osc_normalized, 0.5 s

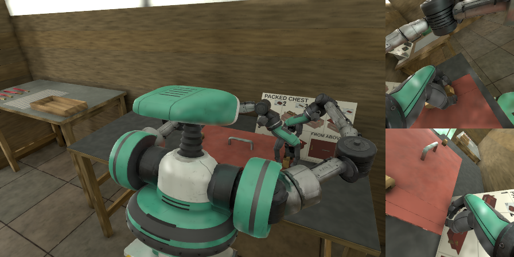R 618 -218 930, 0 0 -100, 9 100 0, 3, tips 15 38 124, 23 56 125, 6 56 125, -10 40 66, -22 39 60. L 384 -230 965, -18 -3 -98, -3 100 -2, 18, tips 15 -24 125, 15 -69 126, 6 -45 71, -10 -41 64, -21 -39 59. Base. Camera -386 -288 1499, 77 44 -47, 47 -88 -6

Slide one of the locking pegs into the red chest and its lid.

[-0.024, -0.002, 0.002, -0.009, 0.012, 0.003, 0.90, 0.000, 0.000, 0.000, 0.006, 0.006, 0.000, 0.000, 0.000, 0.000, 0.000, 0.000, 0.000, 0.000, 0.000, 0.000, -0.082, 0.014, -0.013, 0.030, -0.474, -0.029, 0.62, 0.000, 0.000, 0.000, 0.000, 0.000, 0.000, 0.002, 0.001, 0.009, 0.000, 0.000, 0.000, -0.002, 0.001, 0.006, 0.002, -0.001, 0.001]
